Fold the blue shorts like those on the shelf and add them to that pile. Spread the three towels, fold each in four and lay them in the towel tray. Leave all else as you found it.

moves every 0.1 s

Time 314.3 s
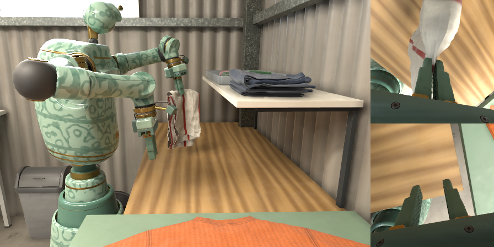C513 R476579458514599500499500400032e419515406 L498544566524597499559484421004e473497639

L502486507495483495500e494491506
L502486507495483495500
L502486508495483496500
L502485507496484496500
L503486507496485495500
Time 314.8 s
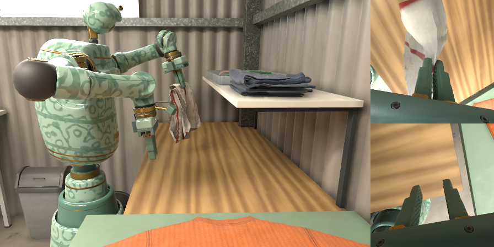C513 R476579458514599500499500400032e419515406 L499535571534594500580471448004e469490642

L504486508495487494500
L504486509494488493500
L504485509494488493500
L504485508495488493500
L504486508495488493500
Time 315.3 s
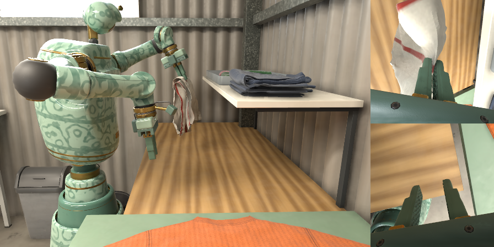C513 R476579458514599500499500400032e419515406 L501528575545589500586456472004e464486647

L504486509494488493500
L504485509494488493500
L507481507495490492500
L510477506495493490500
L511474505495494488500
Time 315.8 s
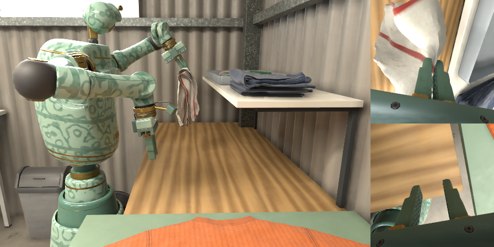C513 R476579458514599500499500400032e419515406 L505519579557582501582443493004e460482650

L510476506496494489500
L506485504498496493500
hold
L500499500
hold
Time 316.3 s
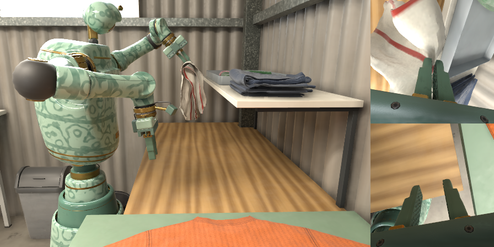C513 R476579458514599500499500400032e419515406 L508511581567574501574433501004e458480651

hold
R500498500 L499498500
R500494500e499496500 L499494499e498495500
R499489499e498490500 L498488499e496488499
R499484499e497485500 L498483500e494482500
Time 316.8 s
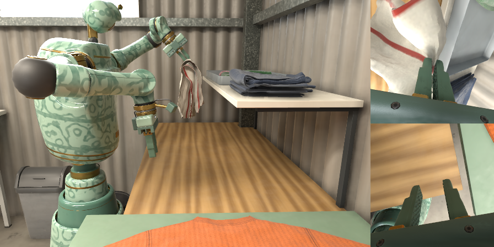C513 R477577458514599500499500400032e419513406 L508509581567574501574433501004e457477651

R499479500e498483500 L498479500e494480500
R499477500e498483500 L499477500e494479499
R500479500e498483500 L500479500e495481500
R500481500e498483501 L499481500e495482500
R499483500500500499500e498483501 L499483500e496483500
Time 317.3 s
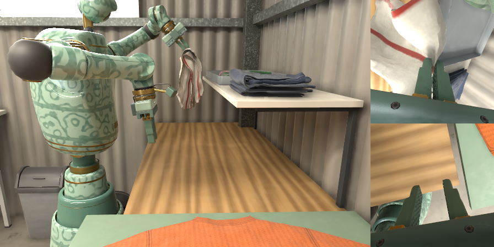C513 R476566458514599500499500400032e418503406 L508498581567574501574433501004e454466650

R499483500e498483501 L500483501e496483500
R500483500e500484501 L500483500e496483500
R500484500e500485501 L499484500e497484500
R500482499e500484501 L499482500e497483500
R499481499e500483501 L500480500499500499500e497482500
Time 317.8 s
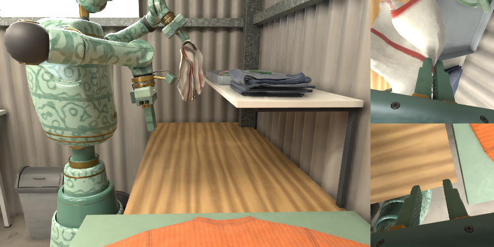C513 R477555458514599500499500400032e417494406 L508488581567574502574433501004e452457650

R499480500e500482501 L500479500e497480500
R500479500e500480501 L500479500500500500500e497479499
R500478500e501480501 L500479500e497479498
R500481500e500483501 L500481500e497481499
R499483500e500484501 L499482500e498482500
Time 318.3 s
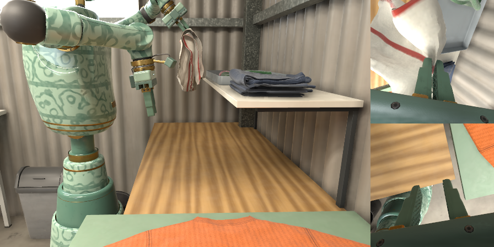C513 R477544458515599500499501400032e417484407 L508476581567574501574433501004e450446649

R499480500e500482501 L499480500e498480499
R500478500499500500500e501481501 L500479500e497479499
R500480500e501482501 L500481500e498481499
R500481500e500483501 L500481500e498481499
R500482500e499483501 L500481500e498481500
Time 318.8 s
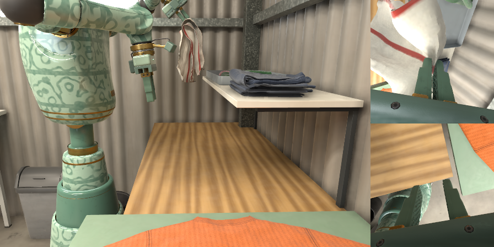C513 R477533458514599500499500400032e417474407 L508466581567574501574433501004e449435649

R499482500e500483501 L499481500e499481500
R499484500e500483501 L500484501e499482500
R500488500e500488501 L500489501e499486500
R500494500 L500494500e500493500
hold
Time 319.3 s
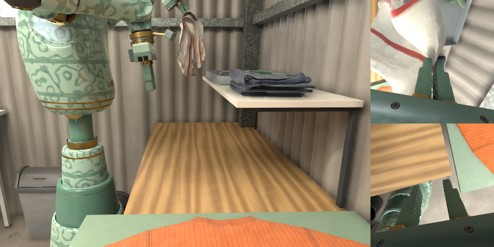C513 R476526458514599500499500400032e417467407 L508459581567574501574433501004e448427649

hold
hold
R500498500
hold
hold
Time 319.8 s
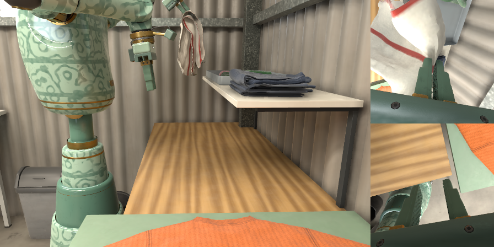C513 R477526458514599500499500400032e417467407 L508459581567574501574433501004e448427649

hold
hold
hold
hold
R499499500500500501500
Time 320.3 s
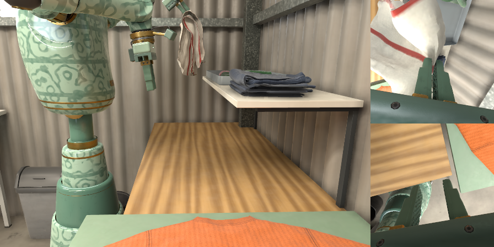C513 R477526458514599500499500400032e417467407 L508459581567574501574433501004e448427649

hold
R500500500
hold
L500500500500500501500
L503504500500500504500
